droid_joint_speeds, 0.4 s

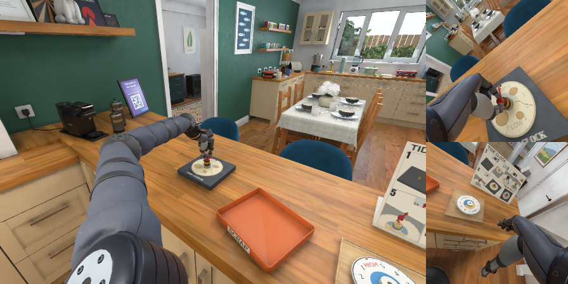R joints 116 29 -82 135 85 -98 105, 369 -50 243, 0 0 -100, 100 0 0, 96, tips 15 -12 123, 21 106 124, 4 106 125, -13 107 122, -28 104 102. L joints 122 88 -130 55 104 -49 -14, 449 768 88, 0 0 -100, -92 -39 0, 4, tips 15 -33 124, 16 -60 125, 7 -44 71, -10 -40 63, -21 -39 57. Torso joints 741. Camera 95 81 548, 44 78 -45, 87 -49 0

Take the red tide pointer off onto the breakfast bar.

[0.00, -0.01, 0.00, 0.00, 0.00, 0.00, 0.00, 0.00, 0.000, 0.000, 0.000, 0.000, 0.000, 0.000, 0.000, 0.000, 0.000, 0.000, 0.000, 0.000, 0.000, 0.000, 0.000, 0.21, 0.41, 0.33, 0.50, -0.63, -0.33, 0.26, 1.00, 0.002, -0.002, 0.000, 0.000, 0.000, 0.000, 0.000, 0.000, -0.007, 0.000, 0.000, -0.007, -0.001, -0.001, -0.006, 0.000]
